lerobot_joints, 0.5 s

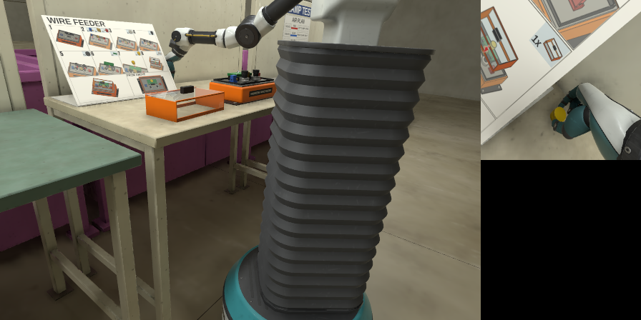R joints 40 31 45 24 -52 -2, 577 -552 878, 0 0 -100, 94 -33 0, 13, tips 15 28 124, 15 68 125, 6 44 71, -10 40 63, -21 39 57. Torso joints 417. Base. Camera 302 861 1089, -6 -92 -38, -100 4 6
{"j1.pos": 40.0, "j2.pos": 30.7, "j3.pos": 45.1, "j4.pos": 24.1, "j5.pos": -52.0, "j6.pos": -2.0, "grip.pos": 13, "thumb_x.pos": 15.0, "thumb_y.pos": 28.2, "thumb_z.pos": 124.1, "index_x.pos": 15.3, "index_y.pos": 68.4, "index_z.pos": 125.2, "middle_x.pos": 6.4, "middle_y.pos": 43.5, "middle_z.pos": 71.3, "ring_x.pos": -9.6, "ring_y.pos": 40.1, "ring_z.pos": 62.8, "little_x.pos": -20.9, "little_y.pos": 39.4, "little_z.pos": 56.7, "t1.pos": 417.1, "forward.pos": 0.0, "left.pos": 0.0, "turn_left.pos": 0.0}

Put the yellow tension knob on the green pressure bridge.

{"j1.pos": 37.0, "j2.pos": 33.0, "j3.pos": 54.8, "j4.pos": 26.1, "j5.pos": -58.5, "j6.pos": -1.0, "grip.pos": 0, "thumb_x.pos": 16.2, "thumb_y.pos": 44.5, "thumb_z.pos": 118.8, "index_x.pos": 17.4, "index_y.pos": 52.0, "index_z.pos": 120.4, "middle_x.pos": 6.5, "middle_y.pos": 43.6, "middle_z.pos": 65.2, "ring_x.pos": -9.5, "ring_y.pos": 41.1, "ring_z.pos": 56.9, "little_x.pos": -20.8, "little_y.pos": 40.1, "little_z.pos": 52.3, "t1.pos": 417.1, "forward.pos": 0.0, "left.pos": 0.0, "turn_left.pos": 0.0}
